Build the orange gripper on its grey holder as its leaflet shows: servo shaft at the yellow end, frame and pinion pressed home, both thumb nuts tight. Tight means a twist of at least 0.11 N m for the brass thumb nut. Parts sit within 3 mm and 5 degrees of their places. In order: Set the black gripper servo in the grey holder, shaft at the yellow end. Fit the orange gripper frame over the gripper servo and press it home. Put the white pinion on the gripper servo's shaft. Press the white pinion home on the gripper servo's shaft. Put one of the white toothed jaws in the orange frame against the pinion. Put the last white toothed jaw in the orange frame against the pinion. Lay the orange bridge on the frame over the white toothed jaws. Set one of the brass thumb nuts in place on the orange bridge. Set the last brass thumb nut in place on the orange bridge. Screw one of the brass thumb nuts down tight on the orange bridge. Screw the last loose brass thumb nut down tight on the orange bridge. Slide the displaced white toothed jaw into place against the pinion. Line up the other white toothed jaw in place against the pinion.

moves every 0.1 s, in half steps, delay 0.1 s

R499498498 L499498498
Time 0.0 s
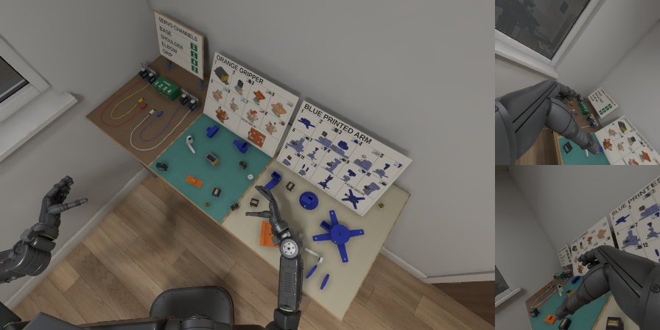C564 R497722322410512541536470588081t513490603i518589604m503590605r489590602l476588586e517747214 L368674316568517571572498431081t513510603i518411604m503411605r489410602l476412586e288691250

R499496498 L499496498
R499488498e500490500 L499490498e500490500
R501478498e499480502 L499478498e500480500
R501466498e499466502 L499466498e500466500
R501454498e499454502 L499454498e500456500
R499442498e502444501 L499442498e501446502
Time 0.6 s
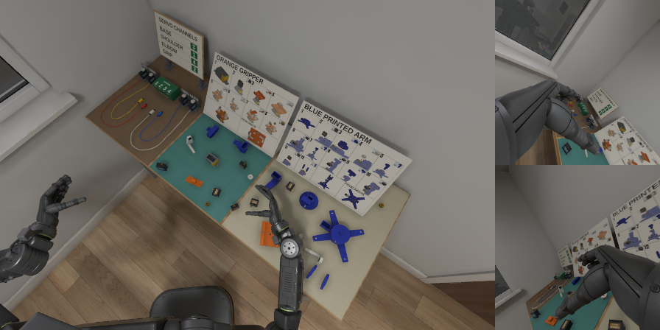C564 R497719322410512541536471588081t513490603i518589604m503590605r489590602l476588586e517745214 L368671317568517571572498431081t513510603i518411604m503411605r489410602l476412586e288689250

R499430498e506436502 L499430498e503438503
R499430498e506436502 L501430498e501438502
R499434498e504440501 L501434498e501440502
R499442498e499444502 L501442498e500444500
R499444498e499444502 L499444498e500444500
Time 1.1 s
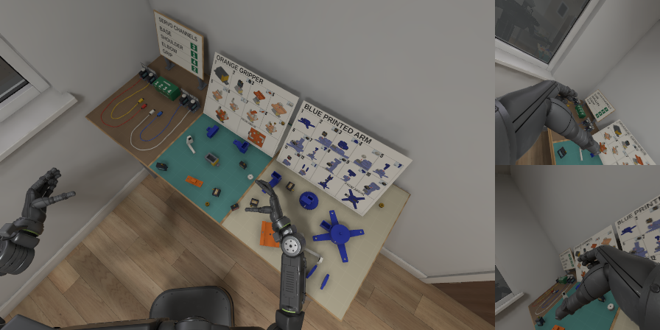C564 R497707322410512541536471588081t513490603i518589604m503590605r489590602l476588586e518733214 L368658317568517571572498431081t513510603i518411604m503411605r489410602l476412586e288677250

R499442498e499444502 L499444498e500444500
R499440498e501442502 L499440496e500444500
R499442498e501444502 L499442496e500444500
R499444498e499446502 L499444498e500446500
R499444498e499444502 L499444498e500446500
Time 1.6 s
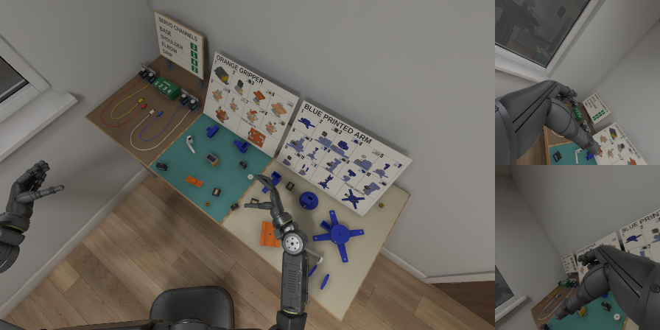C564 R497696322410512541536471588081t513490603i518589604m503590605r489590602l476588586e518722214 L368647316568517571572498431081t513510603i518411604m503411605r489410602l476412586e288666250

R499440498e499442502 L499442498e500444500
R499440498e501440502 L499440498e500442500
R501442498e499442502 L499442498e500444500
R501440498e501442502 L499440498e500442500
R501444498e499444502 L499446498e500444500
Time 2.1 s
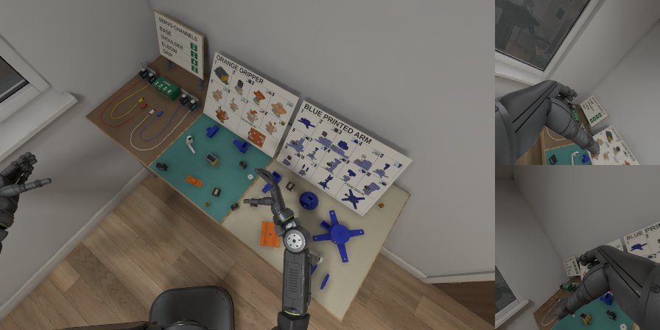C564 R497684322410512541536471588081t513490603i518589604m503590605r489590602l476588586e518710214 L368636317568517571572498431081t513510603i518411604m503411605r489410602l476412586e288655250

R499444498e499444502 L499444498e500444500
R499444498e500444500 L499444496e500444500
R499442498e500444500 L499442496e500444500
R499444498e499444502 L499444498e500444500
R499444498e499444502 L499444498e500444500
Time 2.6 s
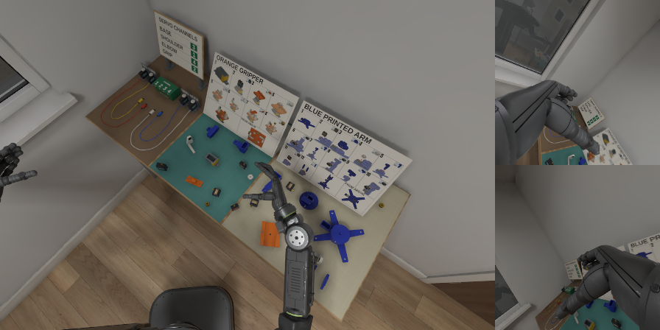C564 R497673322410512541536471588081t513490603i518589604m503590605r489590602l476588586e518699214 L368625316568517571572498431081t513510603i518411604m503411605r489410602l476412586e288643250

R499448498e498446501 L499450498e500448500
R499456498e496452501 L499458498e499452498
R499468498e496464501 L499470498e499464498
L499482498
hold
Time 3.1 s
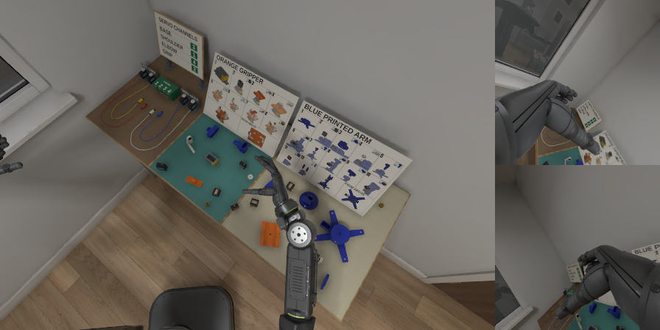C564 R497664322410512541536471588081t513490603i518589604m503590605r489590602l476588586e517689214 L368616317568517571572498431081t513510603i518411604m503411605r489410602l476412586e288633250

hold
hold
hold
Lr500501500
Li501500500m501500500r500517501l501507503
Li502500500r501544490l503531505
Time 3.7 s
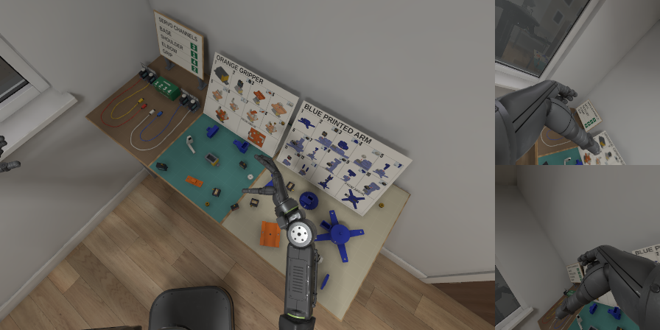C564 R497663322410512541536471588081t513490603i518589604m503590605r489590602l476588586e517688214 L368615317568517571572498431081t513510603i518411604m503411605r489411602l476412586e288632250

Lm502500500r502553464l506551489
Lr502537456l505546464
Ll505523460
Ll501503476
Lr500500498l499498493
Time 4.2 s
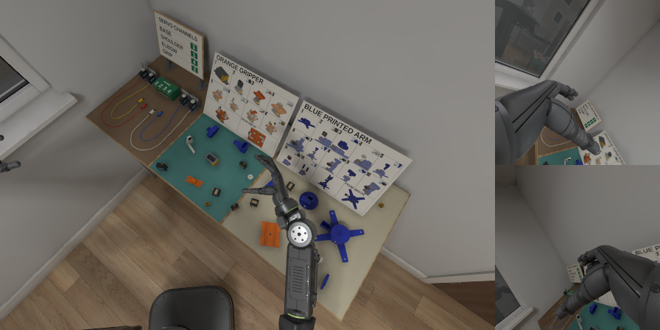C564 R497663322410512541536471588081t513490603i518589604m503590605r489590602l476588586e517688214 L368615317568517571572498431081t513510603i520411604m505411605r492467560l483468554e288632250

L497496497r500500496l500500498
L482490499501498504500
L460480501502496509500
L427466506501494517500l500500499
L404460509501492525500
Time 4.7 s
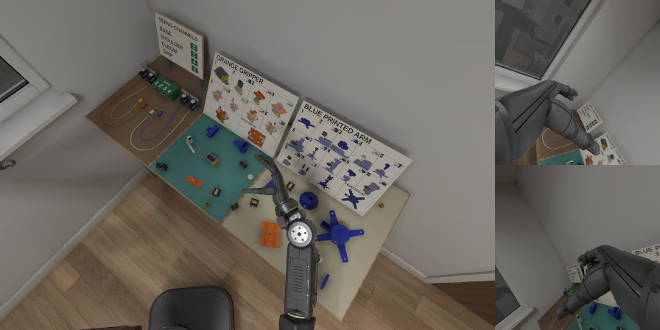C564 R497663322410512541536471588081t513490603i518589604m503590605r489590602l476588586e517688214 L365613317567519572573500432081t513511603i520411604m505411605r492467555l482467551e287632248

L398488514502490536500
L408530517502488542500
L438576519502488544500
L472612519502488542500
L497630518501488540500e500534506
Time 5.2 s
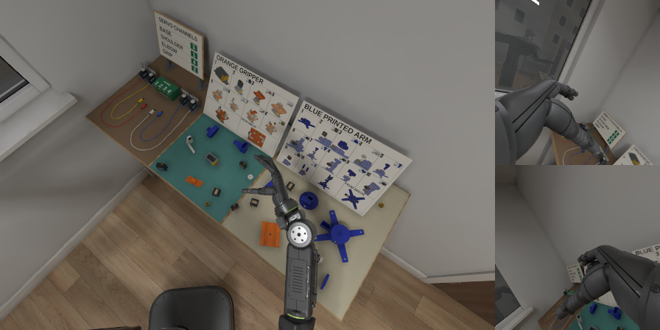C564 R497663322410512541536470588081t513490603i518589604m503590605r489590602l476588586e517688214 L347617321555533576575520437081t513511603i520411604m505411605r492467555l482467550e282633235

L508640515501488538500e508536521
L511642514500490535500
L513642512500492535500
L511642512500492535500
L513642512500490535500
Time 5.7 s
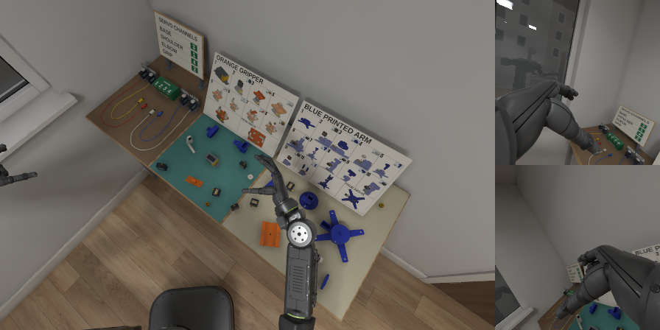C564 R497663322410512541536471588081t513490603i518589604m503590605r489590602l476588586e517688214 L348645325539546580572539443081t513511603i520411604m505411605r492467555l482467550e283641237

L513644514499490537500e527562543
L513644514499492537500
L513642514500492535500e535582531
L511636512500492535500e539598518
L510622509499492531500e540598507
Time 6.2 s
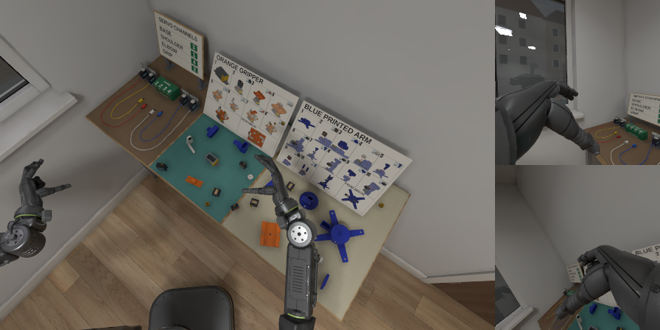C564 R497663322410512541536471588081t513490603i518589604m503590605r489590602l476588586e517688214 L350674328522553582563556447081t513511603i520411604m505411605r492467555l482467550e288653245

L508604507500494527500e537582502
L507578506501496519500e529558502
L505554504500498513500e520538502
L502530501500498508500
hold
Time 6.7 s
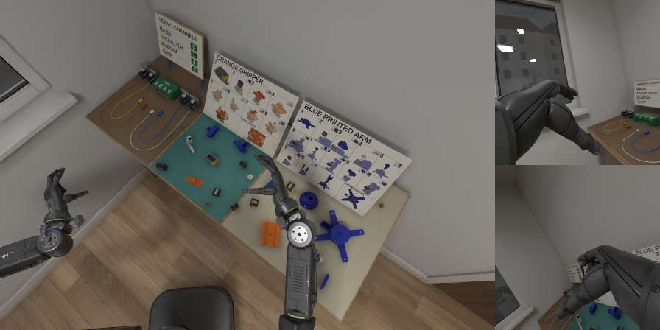C564 R497663322410512541536471588081t513490603i518589604m503590605r489590602l476588586e517688214 L351692330510556582555565449081t513511603i520411604m505411605r492467555l482467550e294669246

hold
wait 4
L499496498
hold
hold
hold
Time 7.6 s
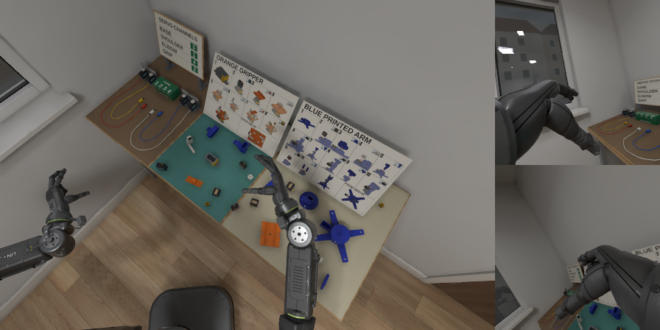C564 R497663322410512541536471588081t513490603i518589604m503590605r489590602l476588586e517688214 L351693330509556582555566449081t513511603i520411604m505411605r492467555l482467550e295670246

hold
B501497500
B505489499
B510478498
L508500502500500500500 B515467497
B519457496
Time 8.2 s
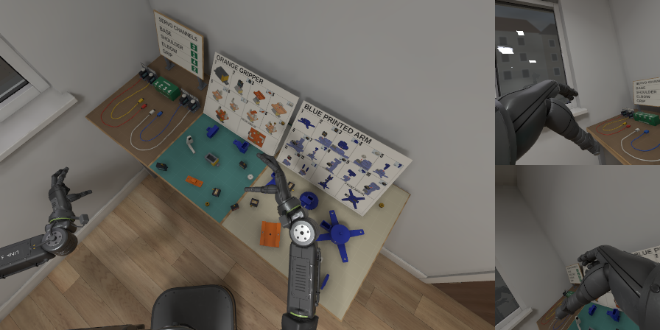C564 R500662324410513542537470588081t513490603i518589604m503590605r489590602l476588586e521688216 L354693332510556582555566449081t513511603i520411604m505411605r492467555l482467550e299670249

B522449496
B524443496
L499498496 B525441495
B525441495
B525444495
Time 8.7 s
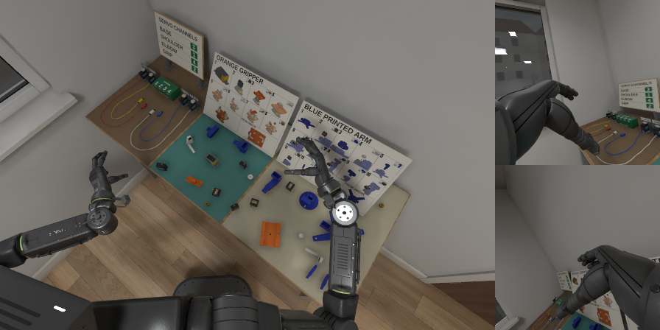C564 R530663337411512543538471588081t513490603i518589604m503590605r489590602l476588586e548688228 L384693347511556582554566448081t513511603i520411604m505411605r492467555l482467550e327670265

B523448496
B519455496
B515465497
B511476498
B506487499
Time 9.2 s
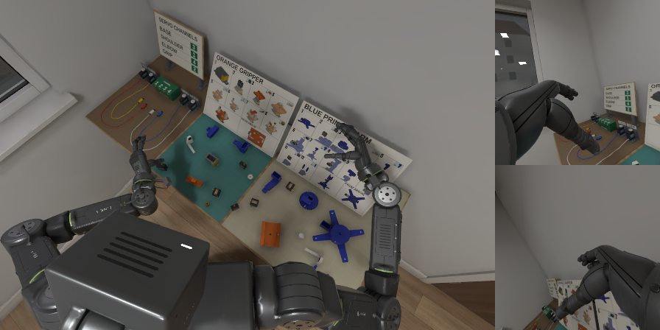C564 R558664348411512544539471587081t513490603i518589604m503590605r489590602l476588586e573688238 L412693361512556582553566447081t513511603i520411604m505411605r492467555l482467550e352670279

hold
hold
hold
hold
hold
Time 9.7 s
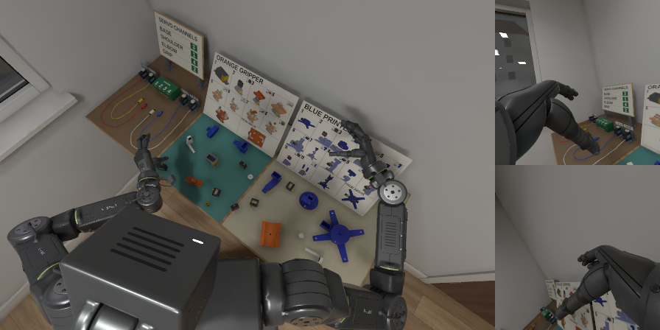C564 R560663349411513544539470587081t513490603i518589604m503590605r489590602l476588586e576688240 L414693362512556582553566447081t513511603i520411604m505411605r492467555l482467550e356670281

hold
hold
hold
hold
hold
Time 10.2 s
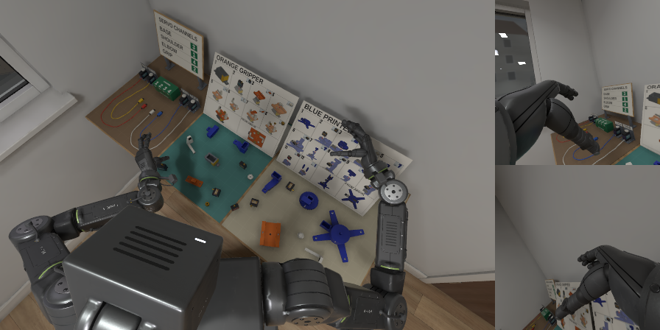C564 R560663349411512545540471587081t513490603i518589604m503590605r489590602l476588586e576688240 L415693362512556582553566447081t513511603i520411604m505411605r492467555l482467550e356670281

hold
L501496504492504506500t500497501i500506501m500503500e498498499
L502492513483508514500t500491501i500512501m500509500e496494499
L503486526470516525500t500488501i500514501m500512500
L504480535459524534500t500488500i500512500m500512500
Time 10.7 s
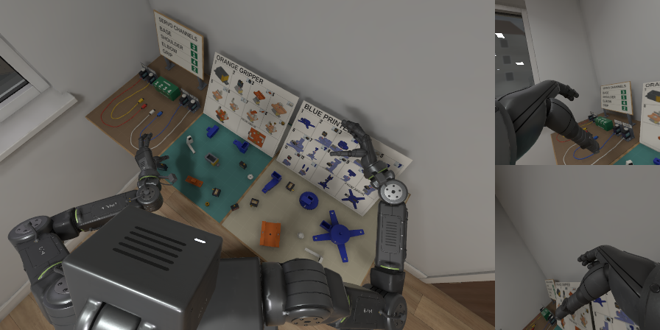C564 R560663349411512545540471587081t513490603i518589604m503590605r489590602l476588586e576688240 L415693363512559580551565444079t513507604i520417605m505414605r492467555l482467550e356669281

L506476543449530537500t500489500i500511500m500512500
L507474546445536538500t500488500i500511500m500512500
L509472548442540535500t500493500i500504500m500511500
L509474548440542533500t500495500i500504500m500505500
L501488546442544529500t500496500m500503500
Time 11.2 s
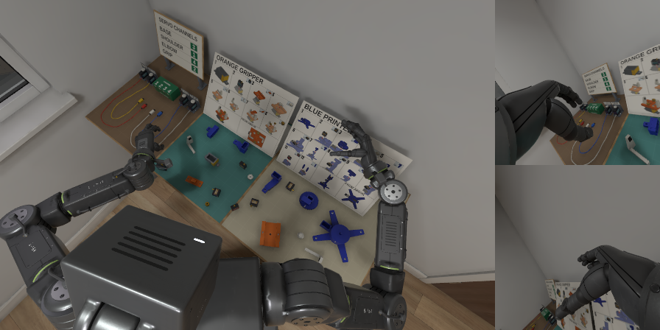C564 R560663349411512545540471587081t513490603i518589604m503590605r489590602l476588586e576688240 L416690371507584553523551417043t513489605i520435606m505433605r492467555l482467550e354659286

L490510541443546525500
L471550527451540517500t500491499i500505499m500506499
L450584513461530512500t500499500i501500500m500501500e502488507
L437612500471522506500i500499500e496508493
L431624492477516506500e495518488
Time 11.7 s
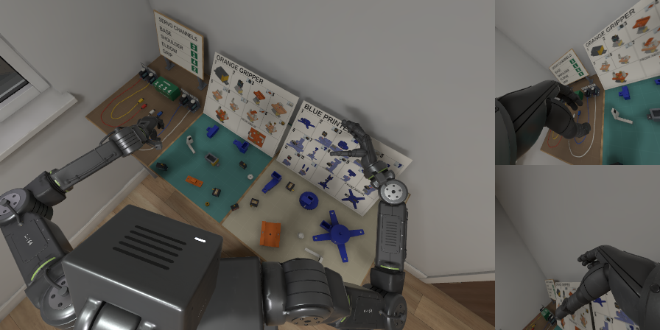C564 R560663350411512545540471587081t513490603i518589604m503590605r489590602l476588586e576688240 L413696378502598517491518402031t513482604i520439605m505439605r492467555l482467550e357651293

L430628490482514503500t500501500
L432628489484512504500m500499500
L438624490487512502500
L450618492489510503500
L466608494
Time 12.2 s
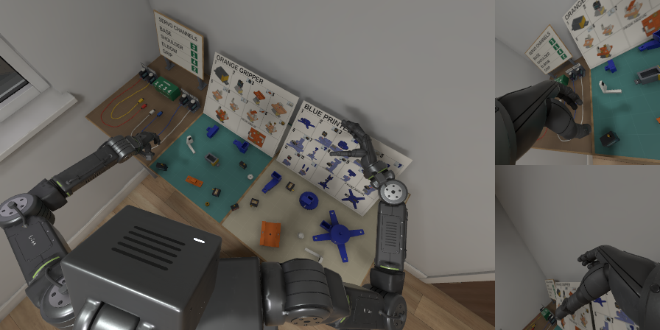C564 R560663349411512545540471587081t513490603i518589604m503590605r489590602l476588586e576688240 L400721376501600503480503402036t513485604i520436605m505436605r492467555l482467550e356655291

L481596494
L491574495
L497552497
L499530498
L499514498
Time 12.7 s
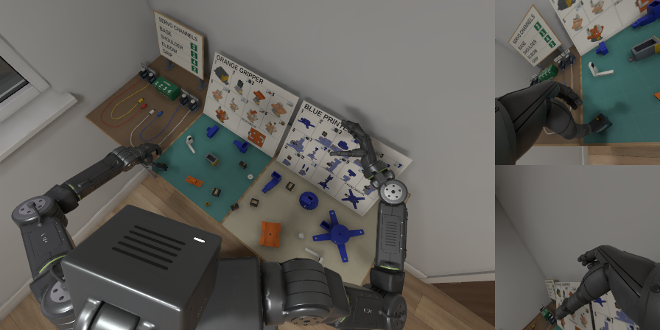C564 R560663349411513545540471587081t513490603i518589604m503590605r489590602l476588586e576688240 L396739375500600500478500403036t513485604i520436605m505436605r492467555l482467550e360663292

hold
hold
hold
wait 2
L501516496e508502509
L504532495
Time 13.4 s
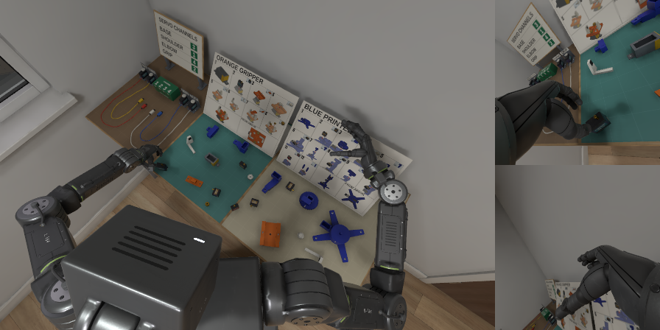C564 R560663349411512545540471587081t513490603i518589604m503590605r489590602l476588586e576688240 L395741375500600500478500403036t513485604i520436605m505436605r492467555l482467550e361664292

L504548493
L502552494
L501548496500502500500
L499538496
L501524496
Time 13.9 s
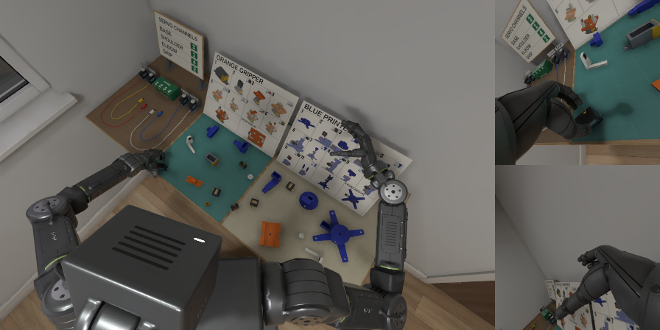C564 R560663349411512545540471587081t513490603i518589604m503590605r489590602l476588586e576688240 L396751375500600500477500403036t513485604i520436605m505436605r492467555l482467550e364667294

hold
L499504498
hold
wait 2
Lt500495500i500505500m500505500
hold
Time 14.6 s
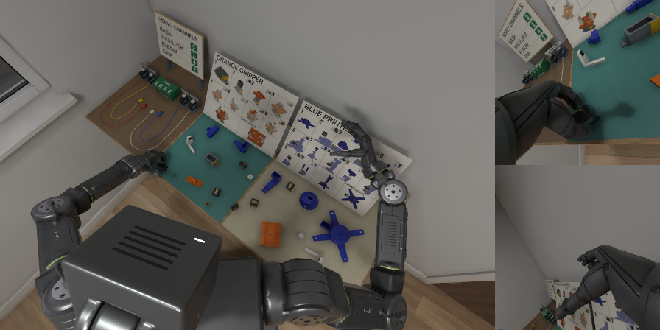C564 R560663349411512545540471587081t513490603i518589604m503590605r489590602l476588586e576688240 L396753375500600500477500403036t513485604i520437605m505436605r492467555l482467550e365669294

Lt500495500i500505500m500505500
Lt500496500i500505500m500505500
Lt500496500i500505500m500505500
Lt500496500i500505500m500505500
Lt500496500i500505500m500505500
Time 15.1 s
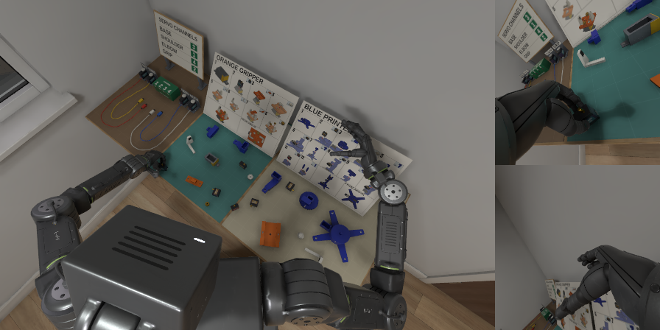C564 R560663349411512545540471587081t513490603i518589604m503590605r489590602l476588586e576688240 L396753375500600500477500403021t513478605i520445605m505445605r492467555l482467550e365669294

Lt500496500i500506500m500505500
Lt500498499i500502499m500501499
Lt500493498i500503499m500502499l500500499
Lt501488497i499504498m500504498r500500498l500500498
Lt501487496i499505498l501500498
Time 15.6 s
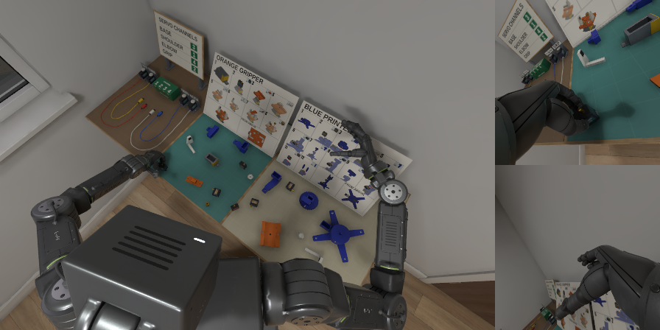C564 R560663349411512545540471587081t513490603i518589604m503590605r489590602l476588586e576688240 L396753375500600500477500403017t513477604i520447605m506447605r492467555l482467550e365669294

Li499506498m499506498r500500497l501500498
Li499507498l501499498
Lm499507497r500500498
Lt501488497r500500498l500500498
hold
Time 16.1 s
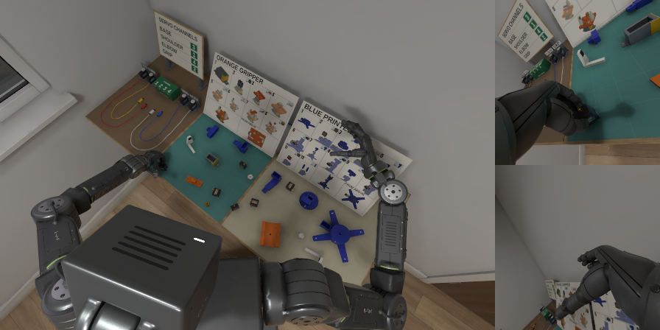C564 R560663349411512545540471587081t513490603i518589604m503590605r489590602l476588586e576688240 L396753375500600500477500403016t513476604i520448605m505448605r492467552l483466546e365669294

Lm500506498r500500498l500500498
hold
L501488498
L501468498r500499498l500499499
L501444498
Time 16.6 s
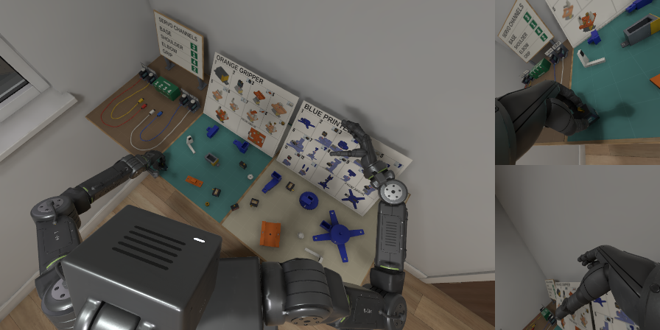C564 R560663349411512545540471587081t513490603i518589604m503590605r489590602l476588586e576688240 L396752375500600500477500403016t513476604i520448605m505448605r492467549l482466544e365668294

L499422498
L511410497508496500500
L529410494523490500500
L553422490539484501500r500499499l500499499
L574442490556478500500
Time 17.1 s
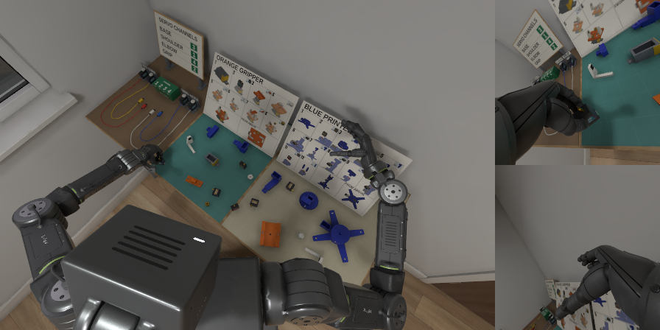C564 R560663349411512544540471587081t513490603i518589604m503590605r489590602l476588586e576688240 L399737374499600506480506402016t513476604i520448605m505448605r492466548l482465544e360663291

L588456492568474497500
L596466493575472493500e541604460
L602468492576474491500r499499500e561608468
L612468493574478490500e578604481
L615466500551492496500
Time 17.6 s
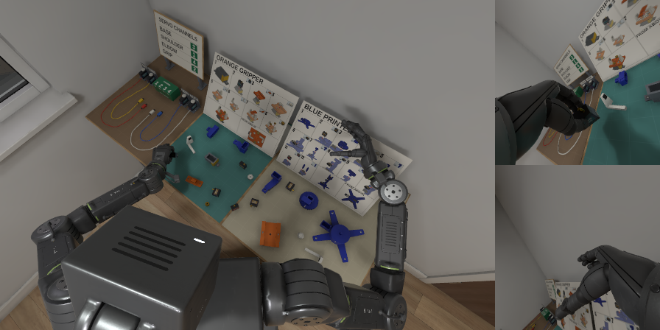C564 R560663349411512544540471587081t513490603i518589604m503590605r489590602l476588586e576688240 L416729375496588548496548412016t513476604i520448605m505448605r492465547l482464543e363678283

L608464509514512508500
L593464517480530517500
L579464521458542523500
L569466522446548522500
L562470522441552518500e516398594
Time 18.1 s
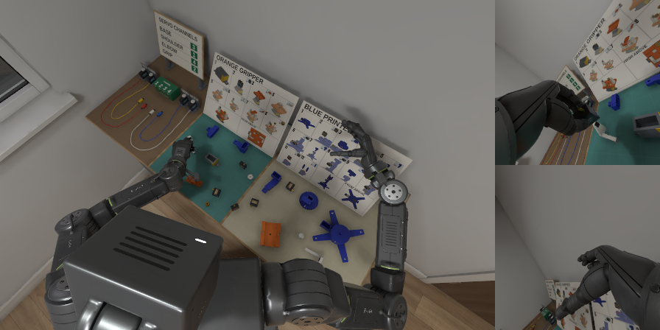C564 R560663350411512545540471587081t513490603i518589604m503590605r489590602l476588586e576688240 L435723378496587549482548414016t513476604i520448605m505448605r491464547l482464543e373683289

L563482520440556514500
L560504522439556509500
L554536522444552505500
L546570520454544501500
L533590516467532499500
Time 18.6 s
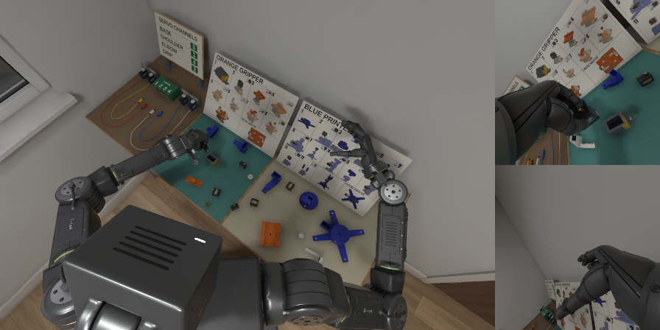C564 R560663349411512545540471587081t513490603i518589604m503590605r489590602l476588586e576688240 L448725382499599511447509416016t513476604i520448605m505448605r491464547l482464543e380666307

L520594510
L507582504492508498500
L501564498
L499542498
L497522497
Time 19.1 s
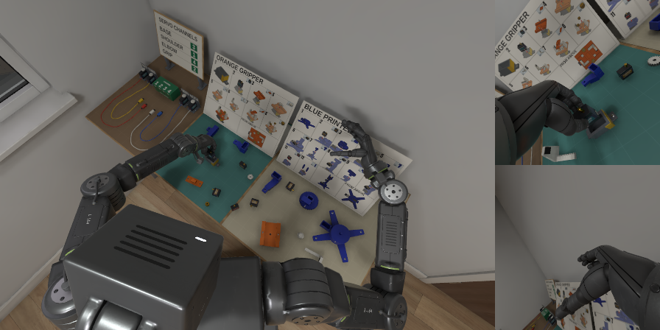C564 R560663349411512545540471587081t513490603i518589604m503590605r489590602l476588586e576688240 L451741383500600500438500421016t513476604i520448605m505448605r491464547l482464543e393669311

hold
L499502498
hold
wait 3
L499504496502498501500
L499510496503498503500
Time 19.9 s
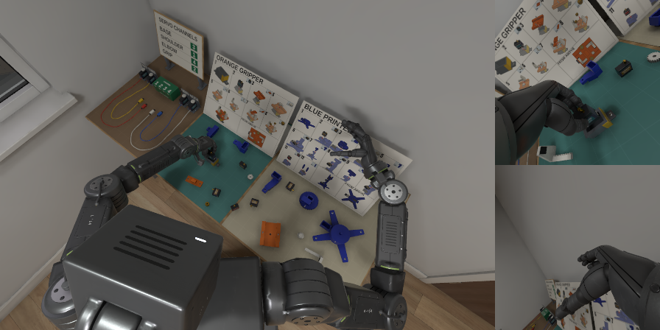C564 R560663349411512545540471587081t513490603i518589604m503590605r489590602l476588586e576688240 L451744383500600500438500421016t513476604i520448605m505448605r491464547l482464543e394671310

L500510494
hold
L499502496500498500500
hold
hold
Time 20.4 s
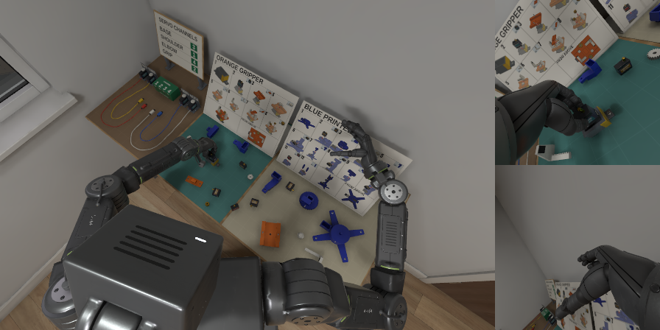C564 R560663349411512545540471587081t513490603i518589604m503590605r489590602l476588586e576688240 L451745383499600501439501421016t513476604i520448605m505448605r491464547l482464543e395672310

hold
hold
hold
L497498497
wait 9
L497502497
L497506497
L499510498
L499510498
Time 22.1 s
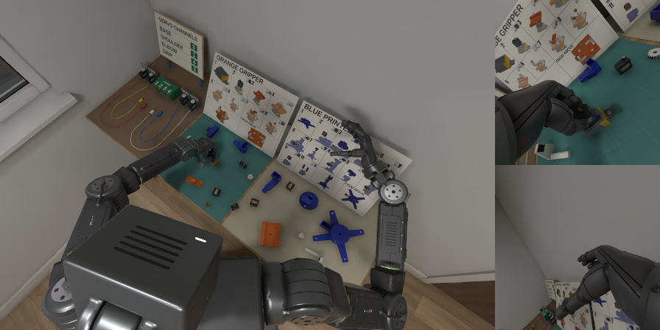C564 R560663349411512545540471587081t513490603i518589604m503590605r489590602l476588586e576688240 L451746383499600501439500420016t513476604i520448605m505448605r491464547l482464543e395672310

L499512498
L499512498
L499512498502502501500
L499512498
L499512498
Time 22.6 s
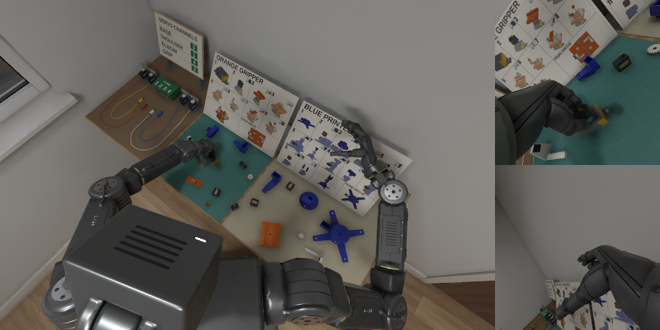C564 R560663349411512545540471587081t513490603i518589604m503590605r489590602l476588586e576688240 L451748383499600501439501421016t513476604i520448605m505448605r491464547l482464543e396673310

L499512498t502487496m500506497
L499510498
hold
L499502498
hold
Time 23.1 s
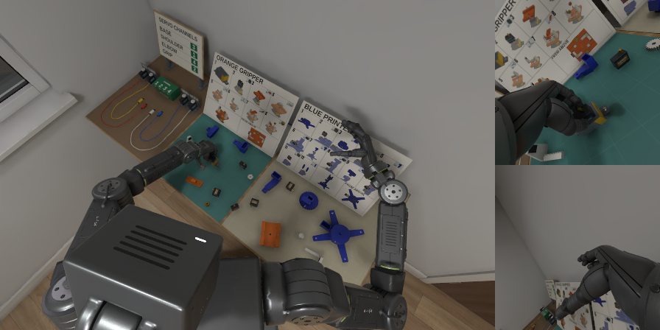C564 R560663349411512545540471587081t513490603i518589604m503590605r489590602l476588586e576688240 L451751383499600502439501421016t513476604i520448605m506448605r491464547l482464543e398675309

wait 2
Lt501494499i499503499m500503499
Lt501500500i500501500m500501500
Lt500501500i500499500m500499500
Lt500501500i500498500m500498500
Lt500502500i500497500m500497500
Lt500502500i500497500m500497500
Lt500506500i500493500m500494500r500500502l500502502
Lt500503500m500494500r500501503l500501502
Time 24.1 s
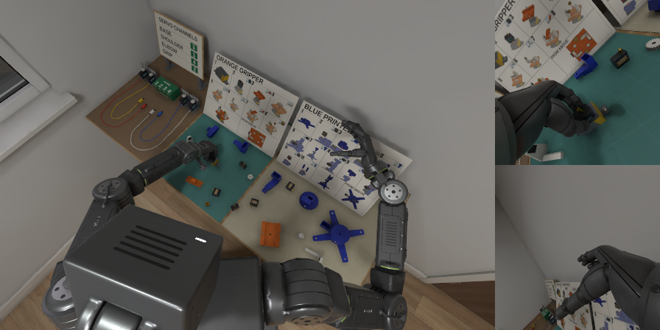C564 R560663349411512545540471587081t513490603i518589604m503590605r489590602l476588586e576688240 L451751383499600502439501421022t513479605i520445605m506445605r491464547l482464543e398675309

Lt500502500r500501506l500501503
Lr500501505
Lr500500503l501502503
Lr500500502l501502503
Lr500500502l501501503
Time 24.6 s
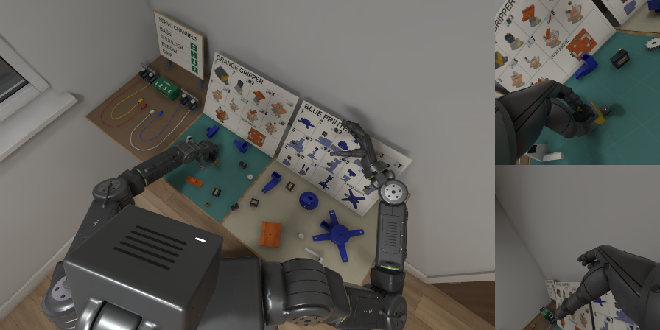C564 R560663349411512545540471587081t513490603i518589604m503590605r489590602l476588586e576688240 L451751383499600502439501421031t513482604i520439605m506439605r491466553l482466546e398675309

hold
hold
L499478498t500506500i500495500m500495500l500500501
L499456498t500511500i500489500m500489500r500501500e479474508
L499430498t500516500i500484500m500484500
L499416496t500518500i500483500m500483500
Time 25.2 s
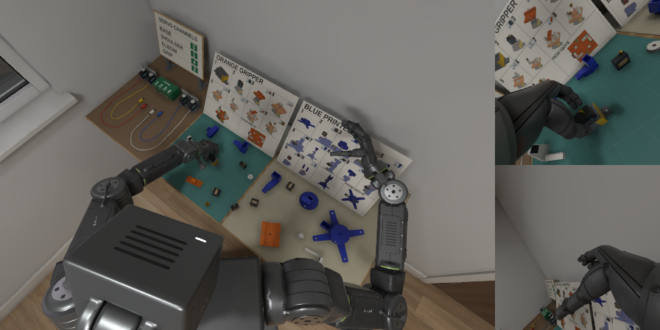C564 R560663349411512545540471587081t513490603i518589604m503590605r489590602l476588586e576688240 L451749383499600502439501421040t513487605i520434605m506434605r491466555l482467550e396673310

L500404485507504498500t500518499i500483499m499482500
L502400471518510497500t500513499i500488499
L505416447533520493500
L510436424550528492500
L513456406561536491500
